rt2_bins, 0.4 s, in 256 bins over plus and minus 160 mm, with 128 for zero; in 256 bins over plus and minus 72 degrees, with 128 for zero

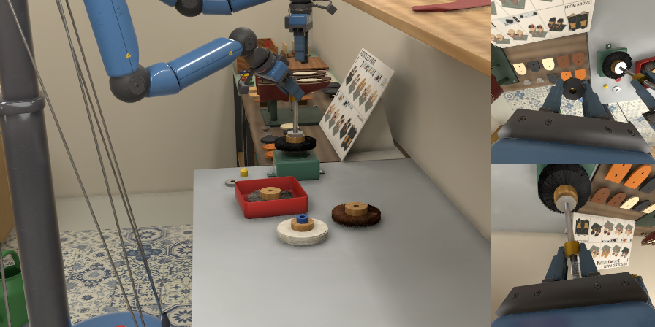R 599 -85 236, 69 17 -71, -24 97 0, 25. L 680 77 308, 0 0 -100, -54 -84 0, 38. Base. Camera -56 -1913 682, 25 91 -32, 96 -28 -4

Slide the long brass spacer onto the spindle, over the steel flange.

0 129 128 73 128 128 128 255 128 128 128 128 128 128 178 128 128 128
